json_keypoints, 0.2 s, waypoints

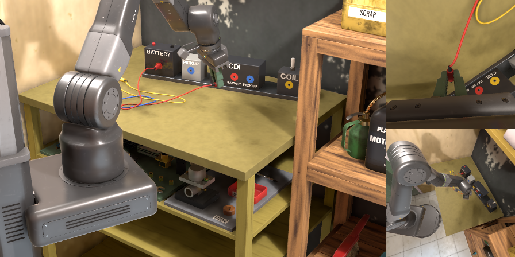R 570 301 83, 28 11 -95, -1 99 11, 12. Base. Camera -347 -1293 811, 42 80 -43, 89 -46 -1
{"arm": {"points": [536.7, 287.3, 197.4, 570.2, 284.8, 81.1, 569.7, 316.2, 84.6]}, "base": [0.0, 0.0, 0.000]}

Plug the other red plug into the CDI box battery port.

{"arm": {"points": [551.2, 295.0, 197.5, 585.2, 299.4, 82.0, 581.7, 319.3, 83.5]}}
